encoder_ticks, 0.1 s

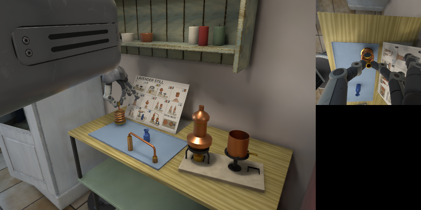R joints -35 84 -26 51 16 56 14, 722 278 125, 6 -2 -100, 95 -32 6, 10, tips 0 -17 175, 30 106 171, 0 16 177, -30 100 174. Torso joints 894. Base. Camera -84 -228 484, 87 33 -38, 34 -94 -2
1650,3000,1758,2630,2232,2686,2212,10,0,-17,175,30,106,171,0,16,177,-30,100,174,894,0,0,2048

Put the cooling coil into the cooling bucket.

1646,2979,1757,2650,2228,2690,2208,0,0,-7,171,30,99,175,0,-1,170,-30,99,175,894,0,0,2048
